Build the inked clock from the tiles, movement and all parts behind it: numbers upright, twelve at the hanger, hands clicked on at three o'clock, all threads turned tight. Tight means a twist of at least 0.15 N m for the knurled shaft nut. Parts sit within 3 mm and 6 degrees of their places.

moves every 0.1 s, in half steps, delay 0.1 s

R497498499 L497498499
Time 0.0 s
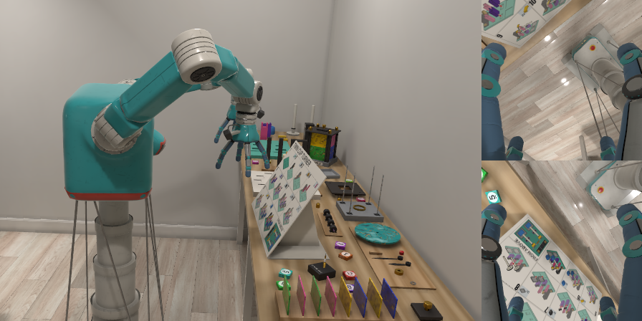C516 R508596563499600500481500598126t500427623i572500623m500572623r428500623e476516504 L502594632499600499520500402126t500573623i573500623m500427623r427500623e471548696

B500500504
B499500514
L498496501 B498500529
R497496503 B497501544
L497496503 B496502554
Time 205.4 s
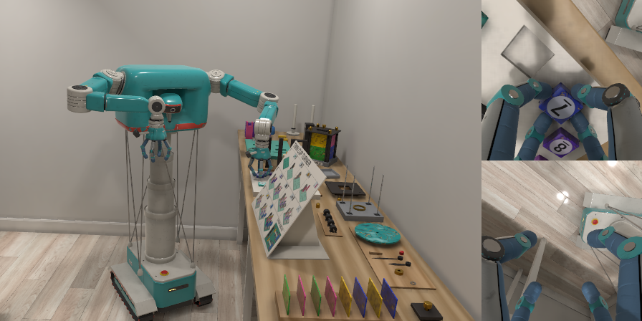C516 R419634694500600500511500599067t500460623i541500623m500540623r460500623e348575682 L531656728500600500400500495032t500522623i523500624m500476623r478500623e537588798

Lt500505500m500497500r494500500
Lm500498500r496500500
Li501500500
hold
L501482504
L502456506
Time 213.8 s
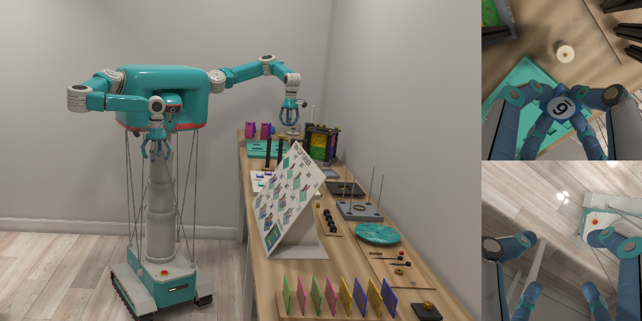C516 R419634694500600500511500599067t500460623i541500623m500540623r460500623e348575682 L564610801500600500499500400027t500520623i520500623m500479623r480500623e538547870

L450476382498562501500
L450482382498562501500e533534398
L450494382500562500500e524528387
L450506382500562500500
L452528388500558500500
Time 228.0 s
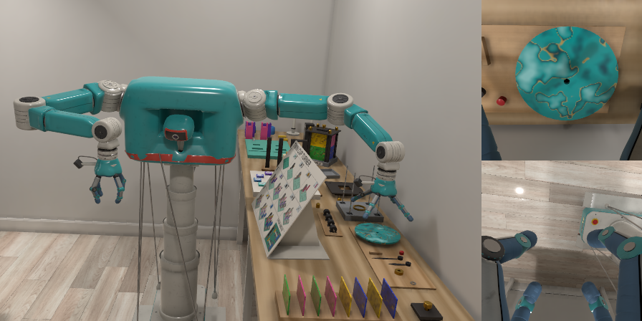C516 R403634580500600500559500581067t500460623i541500623m500540623r460500623e336575605 L624640596500600500427500568126t500599605i604500601m500396600r396500600e594566658

hold
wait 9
L501508502t500503497i497500503m500504504r504500504
L502520506t500489508i488500510m500512510r513500510
L502526506i489500509r511500509
L502524506i491500507m500509507r510500507
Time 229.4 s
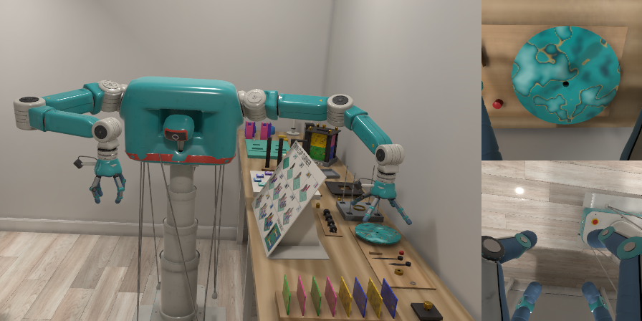C516 R403634580500600500559500581067t500460623i541500623m500540623r460500623e336575605 L625643596500600500427500568126t500595608i597500607m500403607r403500608e594567657

L502526506t500505496i502500499m500498499r499500499
L502526506499500498500t500495504i493500505m500507505r507500505
L502526506t500498502i495500503m500505503r503500503
L502528506t500495503i495500503m500505503r504500503
L501530504i499500500m500501500
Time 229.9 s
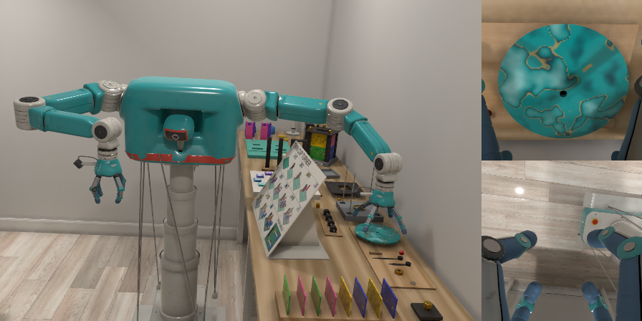C516 R403634580500600500559500581067t500460623i541500623m500540623r460500623e336575605 L625651598501600500427500568126t500588614i588500614m500412614r411500613e594571657

L501528502
L501528502
L499526503
L499516503
hold
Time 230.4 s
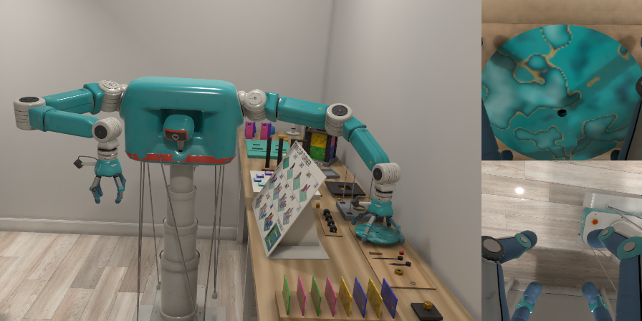C516 R403634580500600500559500581067t500460623i541500623m500540623r460500623e336575605 L625659598500600500427500568126t500588613i588500613m500412614r412500614e593575655

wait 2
Lt500492506i490500507m500510507r511500507
Lt500489508i487500508m500513508r513500508
Lt500488508r507500505
Lt500495503i496500502m500502501r501500500
Lt500493503i486500506m500514506r515500506
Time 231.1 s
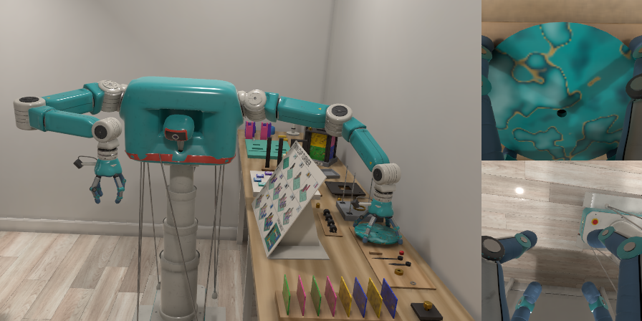C516 R403634580500600500559500581067t500460623i541500623m500540623r460500623e336575605 L626659598501600500427500568126t500581619i581500618m500418618r418500618e593575655

Lt500484505i472500508m500529509r530500509
Lt500476507i459500509m500543510r543500510
Lr541500509
L500488500
L499464503e503472508
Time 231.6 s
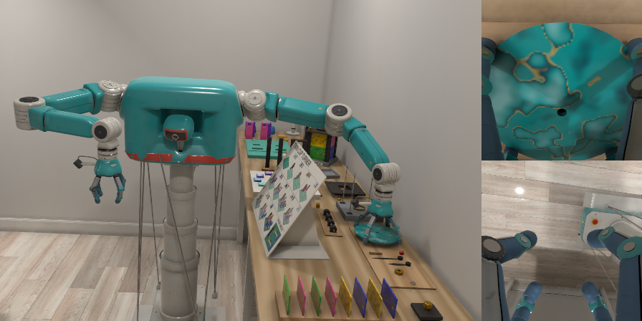C516 R403634580500600500559500581067t500460623i541500623m500540623r460500623e336575605 L625658598501600500427500568126t500578620i579500619m500421619r421500619e593575655

L495432504
L488406513t500474506i460500505m500537504r536500504
L479388518t500514497i524500495m500474495r475500495
L469384526t500519495i533500494m500467494r467500494
L469408526
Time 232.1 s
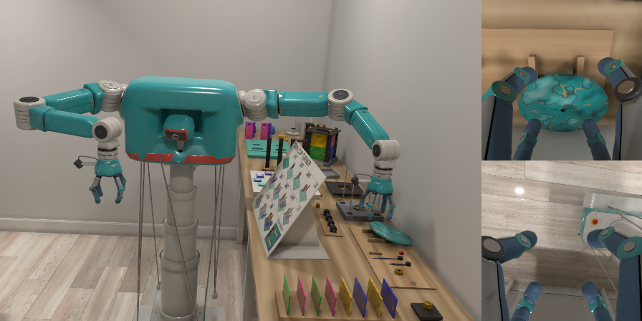C516 R404634580500600500559500581067t500460623i541500623m500540623r460500623e336575605 L622636600501600500427501568099t500561627i551500628m500449629r449500628e595562662

L484454514
hold
L500500500t500501500i502500499
hold
hold
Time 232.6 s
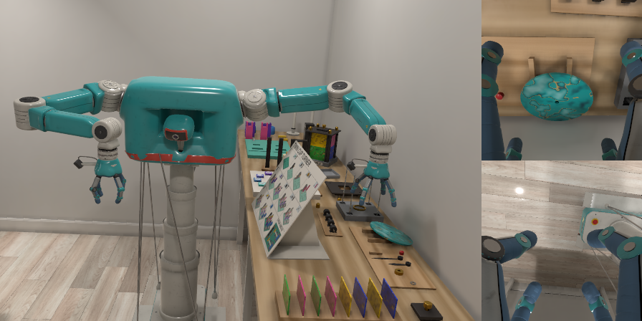C516 R404634580500600500559500581067t500460623i541500623m500540623r460500623e336575605 L619628603501600500427500568126t500575622i575500622m500426622r425500622e595555668

hold
hold
Lt500491504i495500502m500504502r504500502
Lt500469510i484500507m500520507r514500506
Lt500442508i459500510m500539510r542500510
Lt500423494i448500507m500549507r551500508
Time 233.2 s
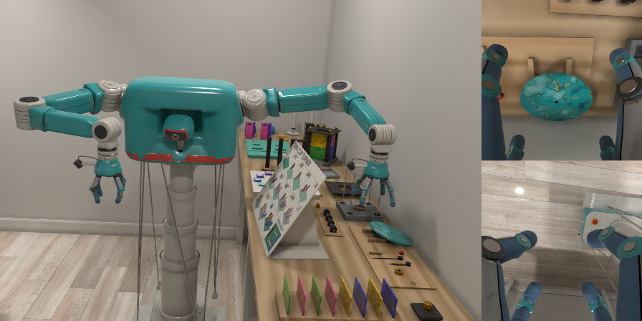C516 R403634580500600500559500581067t500460623i541500623m500540623r460500623e336575605 L619628603501600500427500568095t500549631i563500628m500440628r437500627e595555668

Lt500427478i459500504m500538503r542500504
Lt500452478m500522500r524500500
Lr508500499
Lt500495496i495500498m500504499r505500498
Lt500503502i493500491m500513491r508500492
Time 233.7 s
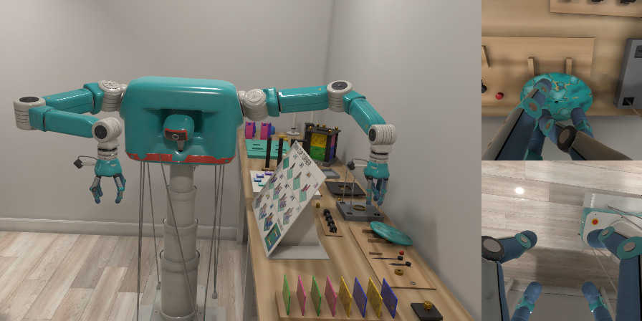C516 R403634580500600500559500581067t500460623i541500623m500540623r460500623e336575605 L619628603501600500427500568000t500479613i522500631m500473632r477500631e595555668

Lt500515509i494500476m500511476r507500476
Lt500519510i499500467m500506466r501500464
Lt500516508i504500471m500503468r498500469
Lm500506472r494500483
Lt500505502i504500493m500498490r495500495
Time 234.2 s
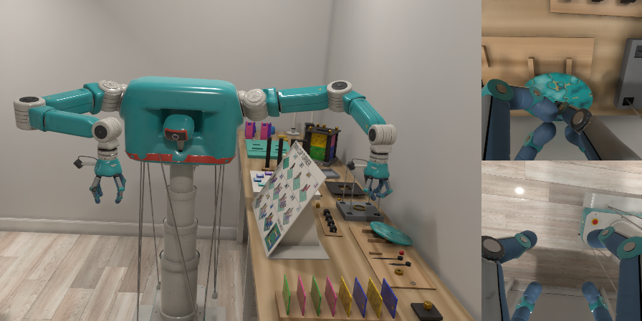C516 R403634580500600500559500581067t500460623i541500623m500540623r460500623e336575605 L619628603501600500427500568000t500496622i515500598m500483599r485500596e595555668

Lt500503501i504500498m500497497r496500498
Li502500497m500497498r497500497
L509506501500498500500i502500497m500499498
L523520498500496500500
L537536497500494500500
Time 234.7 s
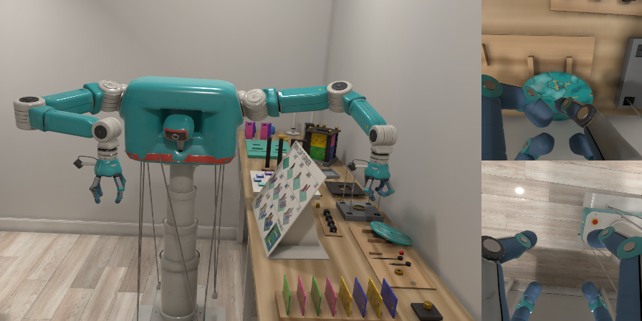C516 R403634580500600500559500581067t500460623i541500623m500540623r460500623e336575605 L621630603501600500426500567005t500499623i519500592m500481591r480500591e595557667

L545546496500492500500
L549550495500492500500
L549550495500492500500
L544544497500492500500
L537534497500494500500
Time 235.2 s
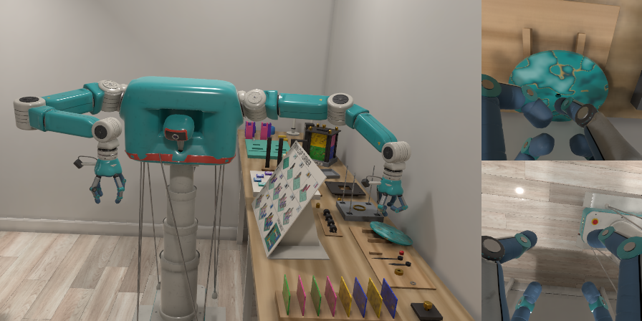C516 R403634580500600500559500581067t500460623i541500623m500540623r460500623e336575605 L634643601500600501421499561005t500500623i520500591m500481591r480500591e594568657

L523520498498496501500
L508506499
L503498501499500498500
hold
hold
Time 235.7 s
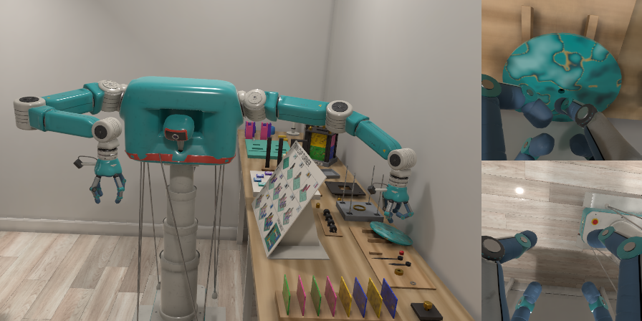C516 R403634580500600500559500581067t500460623i541500623m500540623r460500623e336575605 L637646601500600500420500560005t500500623i520500591m500481591r480500591e593572654

L504508500
L509524501
L511534502
L510536503
L504528500
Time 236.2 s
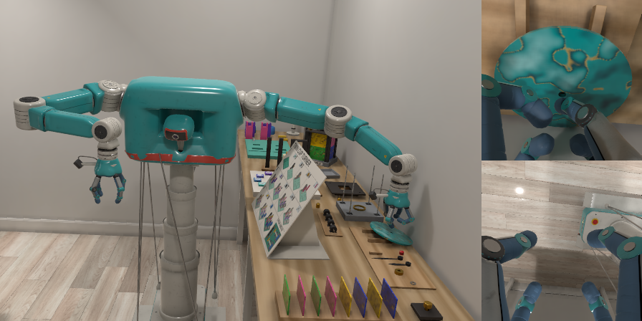C516 R404634580500600500559500581067t500460623i541500623m500540623r460500623e336575605 L639653601500600500420500560005t500500623i520500591m500481591r480500591e591578651

L500518500
hold
L499502503
L501502502502500499500t500502501
Lt500503502
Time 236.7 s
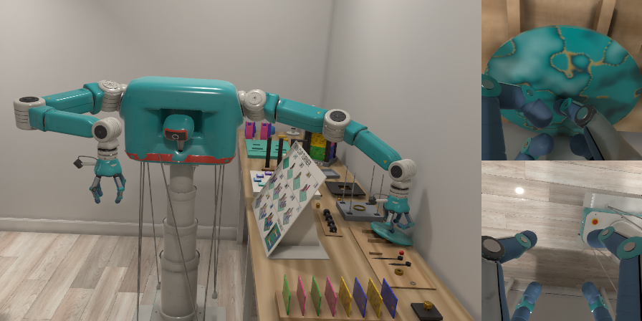C516 R403634580500600500559500581067t500460623i541500623m500540623r460500623e336575605 L639655601500600500420500560003t500498622i520500591m500481591r480500591e591580650

Lt500504502
Lt500504503
L494498500t500505503
L489496500
L482496498
L478496498t500506503
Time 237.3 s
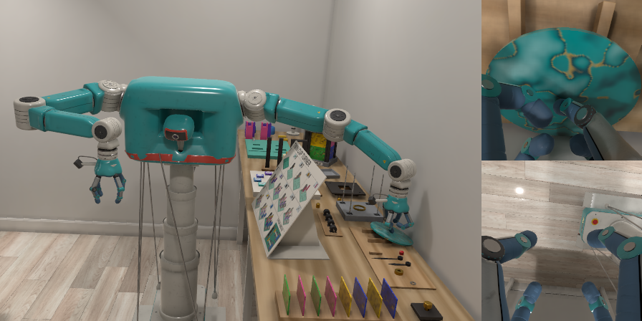C516 R403634580500600500559500581067t500460623i541500623m500540623r460500623e336575605 L638655601501600501420500560004t500498622i520500591m500481591r480500591e591578651

L475496496
L473498495
L471500496t500506503
L471500496
L471500496
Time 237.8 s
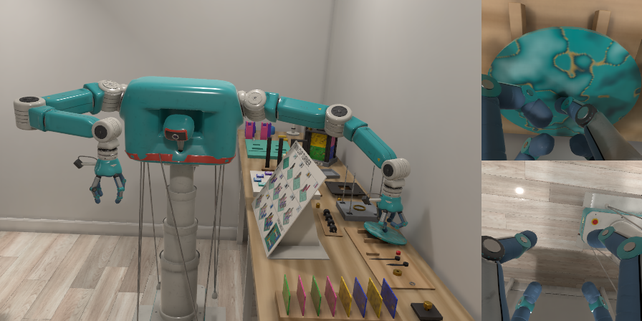C516 R403634580500600500559500581067t500460623i541500623m500540623r460500623e336575605 L632654599501600501420500560006t500500623i520500591m500481591r480500591e593575654

L471500496
L475492496498500501500
L482480496
L490460497
L498440501t500498499
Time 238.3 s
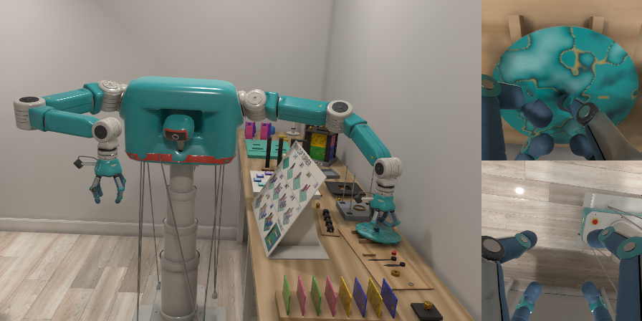C516 R403634580500600500559500581067t500460623i541500623m500540623r460500623e336575605 L626652598500600500420500560010t500504625i520500591m500481591r480500591e594570657

L501436502t500496498
L501440502
L500458500t500497499
hold
hold
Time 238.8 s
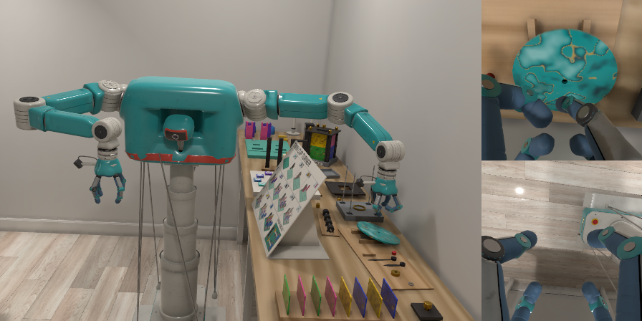C516 R403634580500600500559500581067t500460623i541500623m500540623r460500623e336575605 L625639598501600500420500560007t500501624i520500591m500481591r480500591e594565659

L501498502
hold
Lt500509504i503500507m500497507r497500507
Lt500541509i522500525m500477525r478500525
Lt500576498i556500526m500444526r444500526
Lt500590476i576500507m500424507r424500507
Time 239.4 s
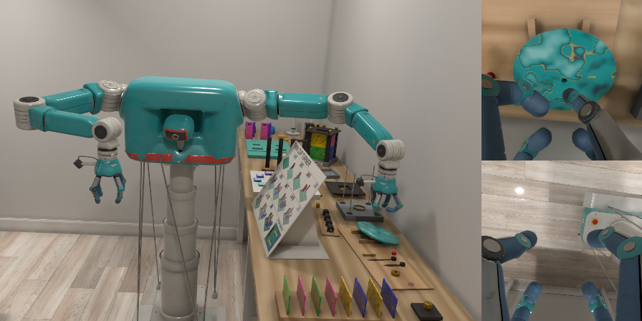C516 R403634580500600500559500581067t500460623i541500623m500540623r460500623e336575605 L626639598500600500420500560036t500521631i528500607m500472607r472500606e594565659

Lt500566470i566500487m500434487r434500487
hold
Lt500515485i517500485m500484485r484500485
hold
Lt500504495i501500500m500496496r496500496
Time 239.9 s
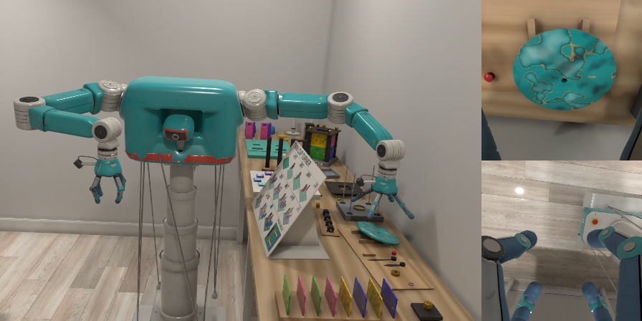C516 R403634580500600500559500581067t500460623i541500623m500540623r460500623e336575605 L626639598500600500420500560126t500603602i603500601m500398603r397500602e594565659

L501500502500490500500t500498502i497500503m500502502r503500503
L501502502500476500500
L501506502500458500500t500499502
L501510504500444500500
L502512506500436500500
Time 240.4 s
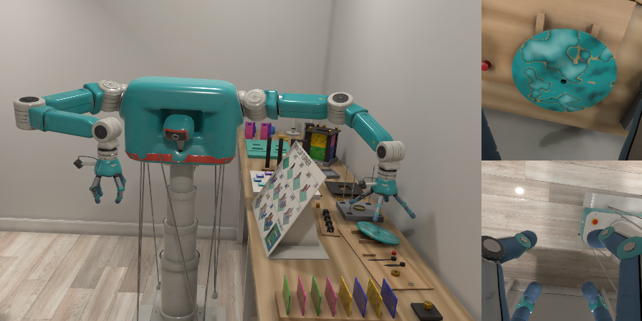C516 R403634580500600500559500581067t500460623i541500623m500540623r460500623e336575605 L626641598500600500406500534126t500601604i599500605m500400604r400500605e594565659

L504512505500434500500i499500501m500502502r501500501
L503510503500444500500t500498502i494500506m500507507r506500506
L501508502500458500500t500498501i501500499m500500499r499500499
L499504503500474500500t500498501i496500503m500504503r504500503e498494494
Lt500495505i490500508m500510508r510500508
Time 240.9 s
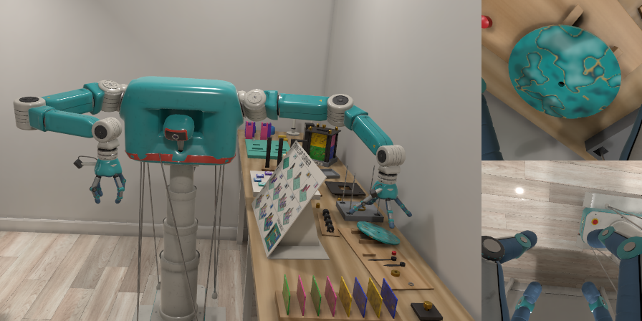C516 R403634580500600500559500581067t500460623i541500623m500540623r460500623e336575605 L626644599500600501401500490126t500599605i597500608m500403608r403500607e594566658

Lt500489509i481500513m500519513r520500513
Lt500486511i476500513m500524513r524500513
Lt500488509i479500509m500521509r521500509
L501496502t500509493i515500489m500485489r485500489
Lt500509491i525500483m500475483r475500483
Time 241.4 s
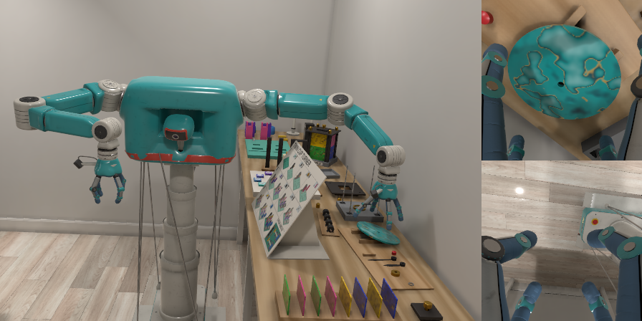C516 R403634580500600500559500581067t500460623i541500623m500540623r460500623e336575605 L626644599500600500401500489126t500587615i572500624m500428624r428500624e594566658

Lt500512489i528500481m500472481r472500481
hold
L501508502
L501532502
L501550502498500501500m500498498
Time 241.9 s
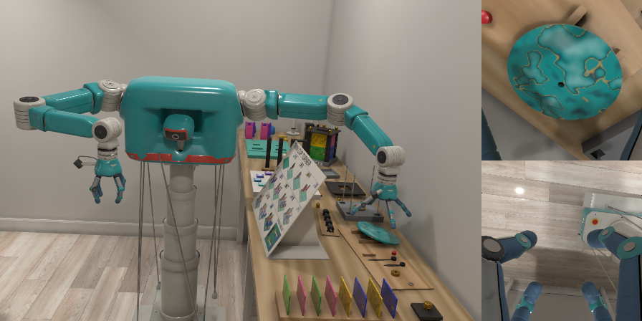C516 R403634580500600500559500581067t500460623i541500623m500540623r460500623e336575605 L626645599500600500401500489126t500598605i599500606m500402606r401500606e594566658

L501554502
L501546502
L501536502
L501524502
L498510501
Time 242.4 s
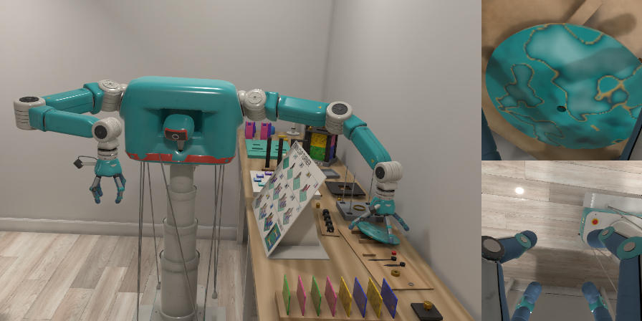C516 R403634580500600500559500581067t500460623i541500623m500540623r460500623e336575605 L627659599500600500401500489126t500598605i599500606m500402606r401500606e593574655

hold
hold
Li494500505r506500505
Li489500509r511500509
Li489500509r511500509
Li488500508r512500508
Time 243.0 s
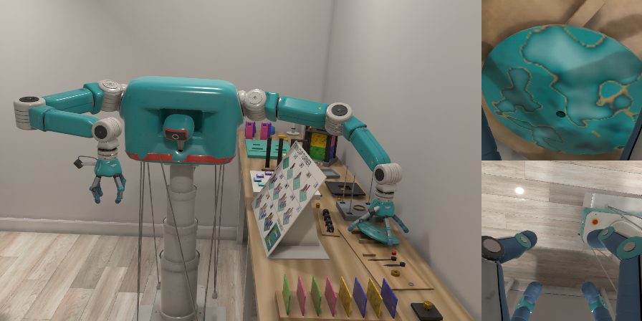C516 R403634580500600500559500581067t500460623i541500623m500540623r460500623e336575605 L627659599500600500401500489126t500598605i593500611m500402606r407500611e593574655

Li488500507r512500507
L501498502i488500507r512500507
Li488500506r512500506
Li489500505r512500505
Li487500505r513500505
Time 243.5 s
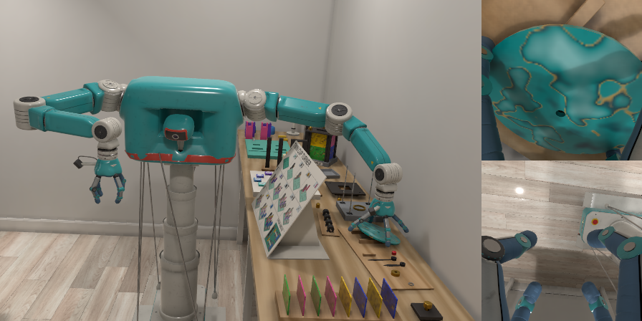C516 R403634580500600500559500581067t500460623i541500623m500540623r460500623e336575605 L627659599500600500401500489126t500598605i580500619m500402606r420500619e593574655

Lr512500505
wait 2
L500492500
L498484501
L490482497
L482484492
L476490487
